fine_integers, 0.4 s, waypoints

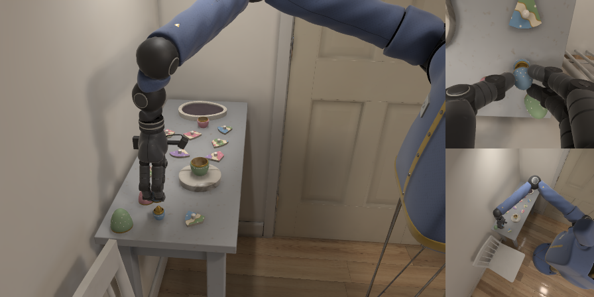R 783 120 91, 0 1 -100, -14 99 1, 16, tips 0 -18 176, 15 20 178, -15 21 178. Base. Camera 422 901 701, 20 -84 -50, -97 -24 1
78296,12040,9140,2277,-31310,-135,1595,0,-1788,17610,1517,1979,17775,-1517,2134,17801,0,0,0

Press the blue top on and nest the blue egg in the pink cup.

78313,12091,5890,2277,-31328,-150,98,0,-845,17225,1517,1208,17491,-1517,1285,17534,5,2,-4
